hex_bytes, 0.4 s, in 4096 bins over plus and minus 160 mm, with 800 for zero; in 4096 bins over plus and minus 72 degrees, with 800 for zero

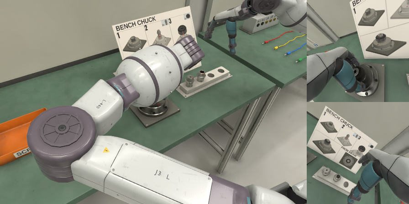R 294 457 844, 1 100 0, -56 0 83, 119, tips 21 -13 152, 30 129 154, 6 130 155. L 19 586 660, 2 100 1, 95 -1 -32, 66, tips 22 -14 153, 30 -101 155, 5 -101 154. Camera 669, 2 69 72, 100 -3 0

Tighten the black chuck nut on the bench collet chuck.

8028018008008008000008008008008008008008008008007FD80780B7FD8083818098027B780080083380080D834800
